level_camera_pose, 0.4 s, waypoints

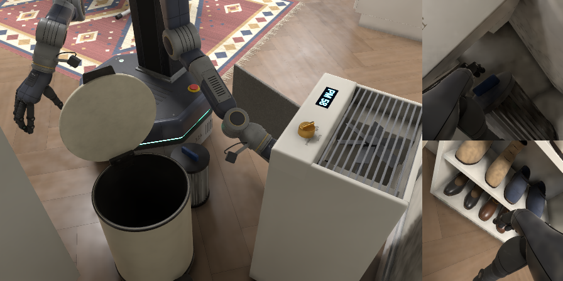R -469 682 788, 0 100 0, -52 0 -85, 96, tips 15 -12 123, 21 106 124, 4 106 125, -13 107 122, -28 104 102. L 239 756 605, 47 84 -28, -72 55 43, 96, tips 15 36 106, 21 -130 107, 4 -130 108, -13 -131 105, -30 -123 86. Camera 1076, 0 70 71, 100 -1 0
R383671447500600500448500415096t500500500i500500500m500500500r500500500l500500500 L560689401547584472428555543096t500500500i500500500m500500500r500500500l500500500

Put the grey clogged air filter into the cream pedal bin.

L564689398547584472428555543096t501500501i500500501l499498497
